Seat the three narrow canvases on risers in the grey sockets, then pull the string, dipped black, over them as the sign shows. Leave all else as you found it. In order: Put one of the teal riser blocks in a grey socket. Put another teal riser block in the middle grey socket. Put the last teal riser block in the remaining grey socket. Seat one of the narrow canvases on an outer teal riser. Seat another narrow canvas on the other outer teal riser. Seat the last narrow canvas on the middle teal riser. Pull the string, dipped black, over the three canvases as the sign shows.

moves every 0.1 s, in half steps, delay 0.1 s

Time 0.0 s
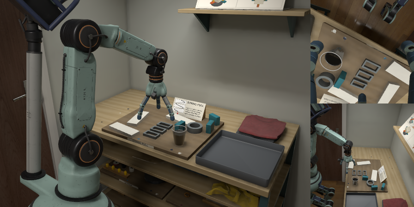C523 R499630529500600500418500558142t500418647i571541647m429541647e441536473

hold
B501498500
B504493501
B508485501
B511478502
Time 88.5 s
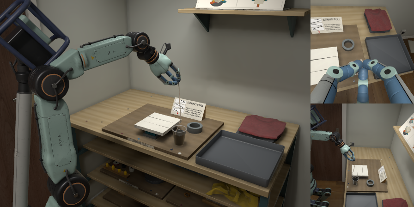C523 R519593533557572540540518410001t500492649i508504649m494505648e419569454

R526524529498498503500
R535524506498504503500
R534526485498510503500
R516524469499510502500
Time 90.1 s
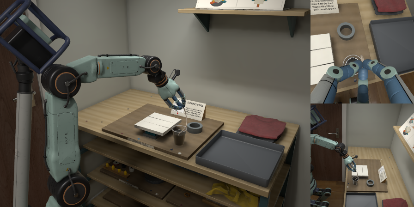C523 R524624531550581530533515407001t500492649i508504649m494505648e425569459

R479560502497496508500
R488562513496494509500
R501560516494496508500
R507556510495500506500
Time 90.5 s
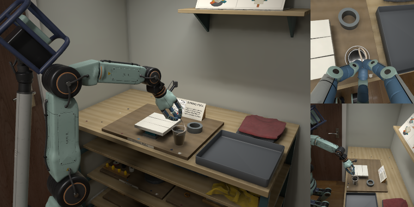C523 R522638533544585529535514407001t500492649i508504649m494505648e428569461

R506548502496502505500
R502528497498502503500
R501510498
hold
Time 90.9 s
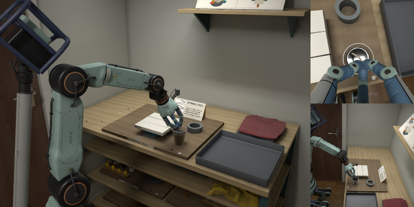C523 R522645533542587527533513407001t500492649i508504649m494505648e430570463

hold
R500486500501500498500
R500468500502500497500
R500442500505498494500
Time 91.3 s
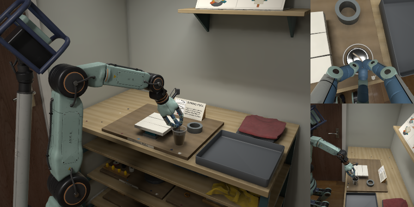C523 R522643533543586527533513407001t500492649i508504649m494505648e430570463

R498418499507498490500
R498400499508500489500
R500396497507500488500
R501394498507500488500
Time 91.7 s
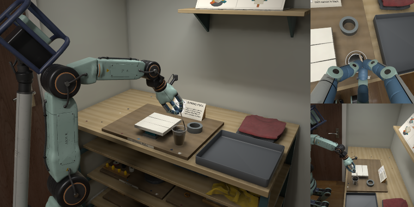C523 R522621533550580532535515408001t500492649i508504649m494505648e424569458

R498394499508500489500
R498394499508500489500
R500394500508500486500
R500392500509500484500
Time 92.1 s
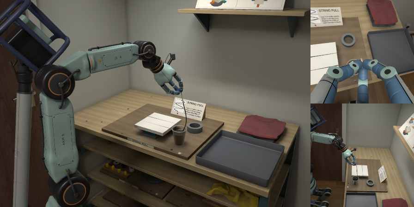C523 R522598533557574537537518409001t500492649i508504649m494505648e421569456

R500392500509500484500
R498394499512500484500
R500396500513500482500
R498394499512500481500
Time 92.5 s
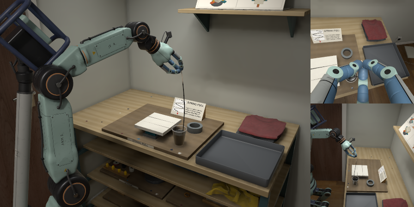C523 R522577533564565542539520410001t500492649i508504649m494505648e420569456

R500394500512500481500
R500392500510500483500
R500396500508500486500
R500402500506502492500
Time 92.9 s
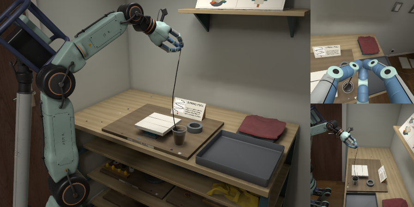C523 R522550533572552547542522412001t500492649i508504649m494505648e423569458

R500414500
R502436501501502498500
R502464501
R498482503
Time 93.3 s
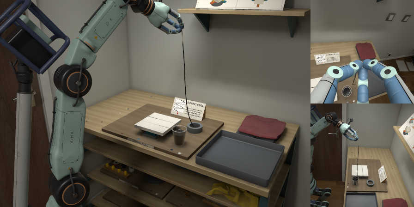C523 R522537533573550546541522412001t500492649i508504649m494505648e432570465

R496494509500496500500
R491498518500492500500
R488500526501490498500
R482500534502488497500
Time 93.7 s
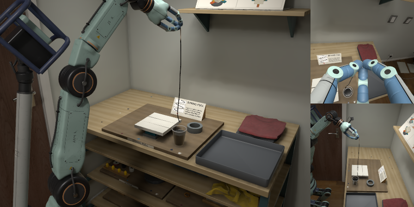C523 R521536537571550550545522414001t500492649i508504649m494505648e436571468

R477500543502484497500
R473502552501480498500
R471502558501480498500
R465504566503478500500
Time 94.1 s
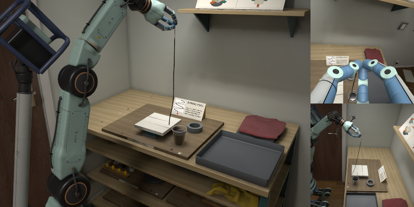C523 R516536546566548558555522419001t500492649i508504649m494505648e436572468

R462506574504474498500
R459510581502472497500
R456514585504472498500
R459520581503476500500
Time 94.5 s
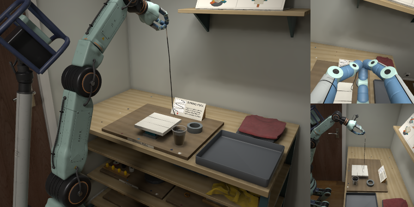C523 R507538563554546570569523431001t500492649i508504649m494505648e438573471

R463520569503480500500
R469520562501482498500
R472522554500484500500
R477520548500486500500
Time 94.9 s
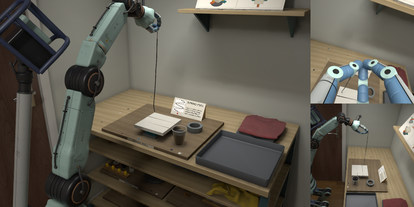C523 R498543580543545578579523443001t500492649i508504649m494505648e440574476

R480520540500490500500
R486516529502492501500
R487512520502494501500
R493506512
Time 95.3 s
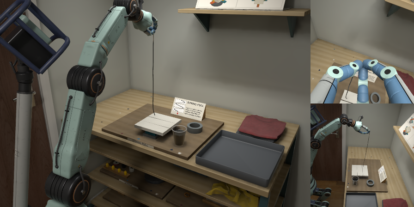C523 R495546586538545581582523448001t500492649i508504649m494505648e440575478

R498502506500498500500
hold
R500500500
hold
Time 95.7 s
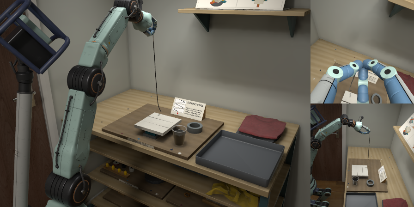C523 R494547587537545581583523449001t500492649i508504649m494505648e440575478

hold
hold
R508504493496502502500
R518510486493506502500
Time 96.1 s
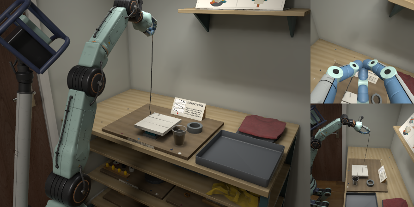C523 R495547587537546580582523448001t500492649i508504649m494505648e441576479

R536526479492510504500
R549540475492514504500
R562556471491518506500
R573570470488522506500
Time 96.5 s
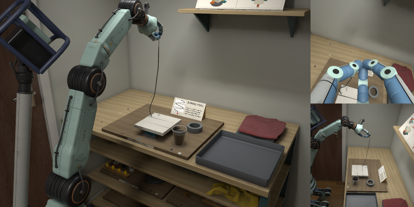C523 R503554582542551575577522441001t500492649i508504649m494505648e441575478

R575576467487522508500
R572578464486522509500
R560574460488520509500
R550570457488518509500
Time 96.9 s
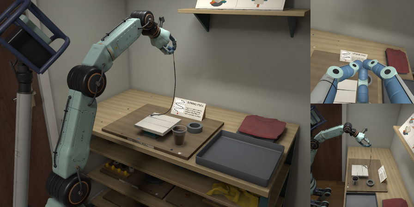C523 R520572573550561561564521426001t500492649i508504649m494505648e441574475

R533564457488514509500
R513560462490510507500
R489556472491504508500
R463552482492496507500
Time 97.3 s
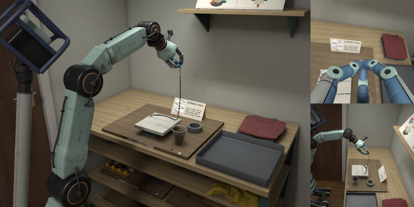C523 R524584566551568553558519421001t500492649i508504649m494505648e439573472

R430548503492486507500
R399546521494476505500
R377546537494466505500
R370546542495460504500
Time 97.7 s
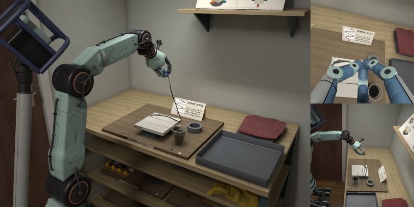C523 R503596569539573557569518430001t500492649i508504649m494505648e432570463

R381548538494462505500
R396550529494468505500
R422552514494476505500
R443552499492484504500
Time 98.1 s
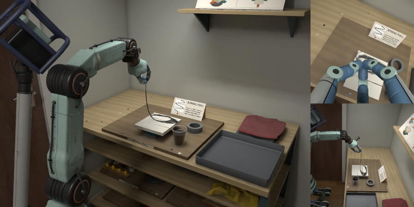C523 R482606575525576561582517446001t500492649i508504649m494505648e431569459

R468552483492492504500
R485552466493498502500
R502550451493506502500
R516548442495512504500
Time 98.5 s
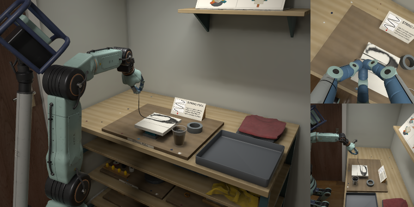C523 R476617570521579557584515448001t500492649i508504649m494505648e430569454

R530544437495518504500
R539540435493522502500
R545536434493524502500
R544532435495524504500
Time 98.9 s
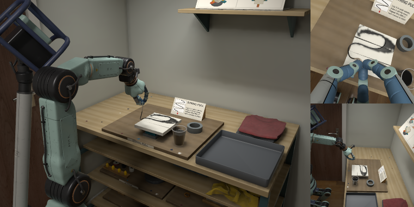C523 R483627556526582551576515437001t500492649i508504649m494505648e425568448

R532528444496520502500
R521526453494516501500
R504522458496512502500
R491518458497508500500
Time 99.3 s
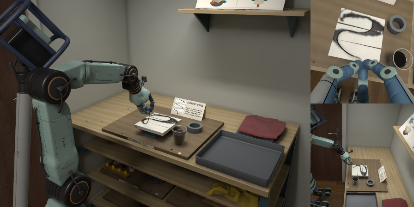C523 R489633543532584545566515426001t500492649i508504649m494505648e419568445

R481514456497504500500
R475510451
R468502443500502500500
R463496440500504500500
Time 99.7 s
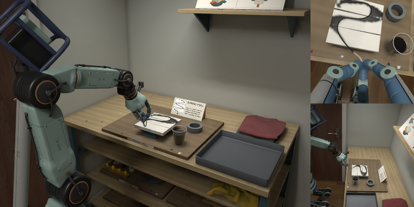C523 R484635532533584543564514424001t500492649i508504649m494505648e412570436

R463486440497504500500
R465476441496504502500
R469462449
R474450458499502502500
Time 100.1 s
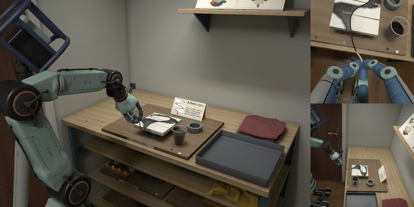C523 R477632521534584542562514423001t500492649i508504649m494505648e405572426

R482436474
R491428488
R501420506
R508412519500498500500
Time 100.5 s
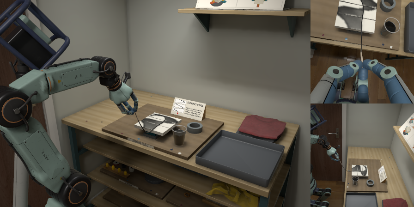C523 R474615516533585541561514422001t500492649i508504649m494505648e401575422

R514408531500496500500
R518410536
R520412543500496500500
R522412547500496500500
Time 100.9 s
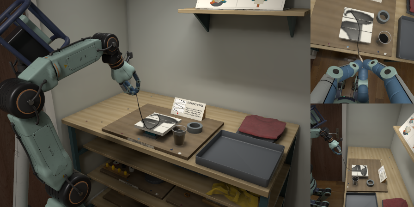C523 R477595524532585542563514424001t500492649i508504649m494505648e409571431

R524412548500496500500
R522414547500496500500
R519412542501494498500
R515412536
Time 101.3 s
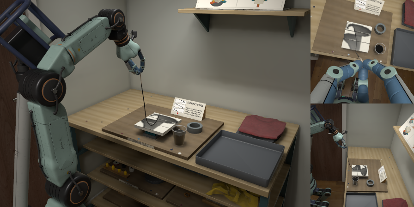C523 R481578532531585542565513425001t500492649i508504649m494505648e418569442

R511412528500496500500
R508416523503496500500
R505422516508498496500
R501430508513498492500
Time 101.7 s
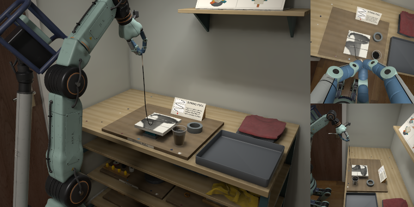C523 R483557538531584545568514428001t500492649i508504649m494505648e432570462

R499446504514498491500
R499466502512500491500
R500482500506500495500
hold
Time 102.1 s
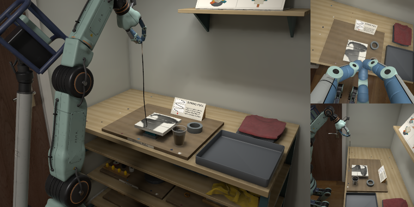C523 R483549539535578552569516429001t500492649i508504649m494505648e433570464

hold
hold
hold
hold
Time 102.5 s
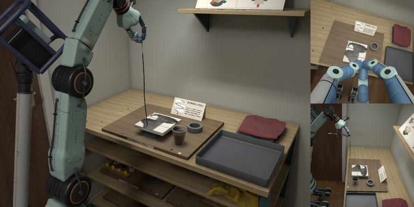C523 R483549539535578552569516429001t500492649i508504649m494505648e433570464

hold
hold
hold
hold
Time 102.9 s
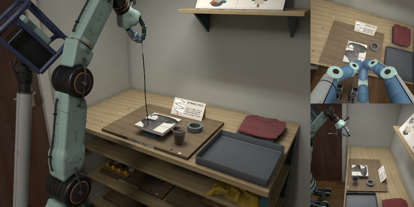C523 R483549539535578552569516429001t500492649i508504649m494505648e433570464

hold
hold
hold
R500498500504500498500
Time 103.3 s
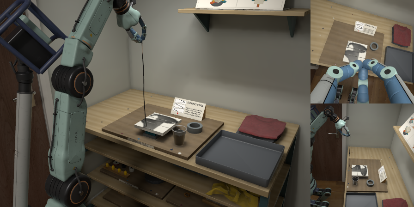C523 R483549539535578552569516429001t500492649i508504649m494505648e433570464

R500484500516500489500
R498468496530500480500
R496462495535500476500
R496466495531502478500
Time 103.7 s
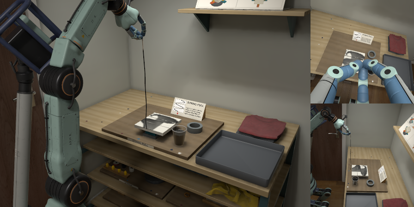C523 R483544539542566563571520432001t500492649i508504649m494505648e427569455

R503480500520502487500
R507492498508502496500
R514498498501504498500
R518500499501508498500
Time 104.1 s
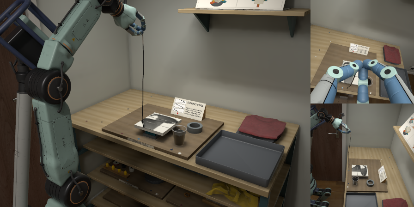C523 R484540539547555569571522433001t500492649i508504649m494505648e420568446

R525500496501510498500
R531498496501512498500
R536498495501514498500
R541498496501514498500
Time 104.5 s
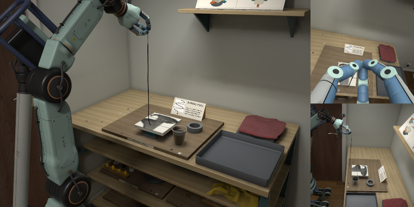C523 R490540538553553565566522428001t500492649i508504649m494505648e420568448

R549498495501516498500
R556498492501518498500
R560498493501520498500
R562496491501520498500
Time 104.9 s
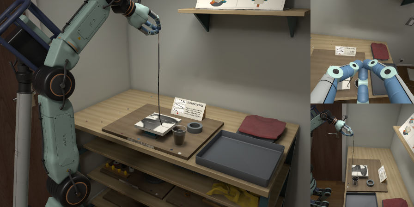C523 R502539536561552559557522421001t500492649i508504649m494505648e422568453

R558496493502516497500
R553498493502514497500
R545498494501514498500
R539498495501512498500
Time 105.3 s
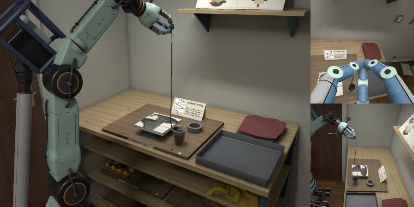C523 R514539534569551552548522415001t500492649i508504649m494505648e426569460

R534498495501508498500
R528498496501506498500
R522498497500506497500
R516500499
